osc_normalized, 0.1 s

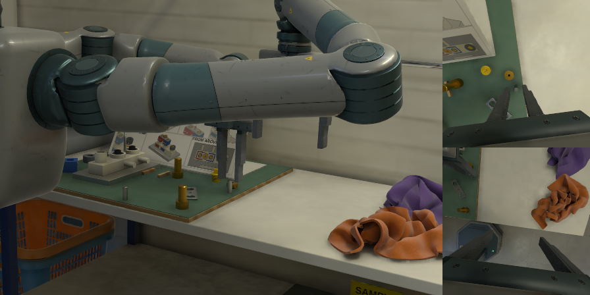R 417 -434 220, 0 0 -100, 0 -100 0, 128. L 617 -195 57, 0 0 -100, 0 -100 0, 35. Base. Camera -775 -968 495, 84 49 -23, 51 -86 4

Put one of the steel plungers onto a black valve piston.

[0.000, 0.000, 0.000, 0.000, 0.000, 0.000, -1.00, 0.001, -0.001, -0.019, 0.000, 0.000, 0.000, 0.46, 0.000, 0.000, 0.000]
